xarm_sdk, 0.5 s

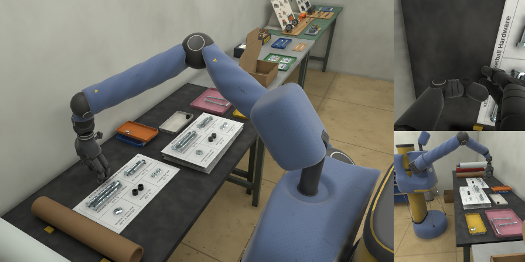R 898 47 28, 10 3 -99, -98 -18 -11, 6, tips 0 30 122, 15 59 178, -15 58 178. Base. Camera -91 527 881, 54 -63 -55, -77 -64 -2
arm.set_servo_cartesian([897.8, 46.9, 28.2, -173.8, 0.5, -79.3])
arm.set_gripper_position(31)
arm.move_thumb(0.0, 30.5, 122.0)
arm.move_index(15.2, 58.9, 177.7)
arm.move_middle(-15.2, 58.3, 177.9)
base.move(0.0, 0.0, 0.0)

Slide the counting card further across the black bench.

arm.set_servo_cartesian([881.9, 43.7, 25.3, -173.7, 0.5, -79.2])
arm.set_gripper_position(40)
arm.move_thumb(0.0, 29.5, 119.9)
arm.move_index(15.2, 58.1, 179.8)
arm.move_middle(-15.2, 59.2, 178.3)
base.move(0.0, 0.2, 0.0)
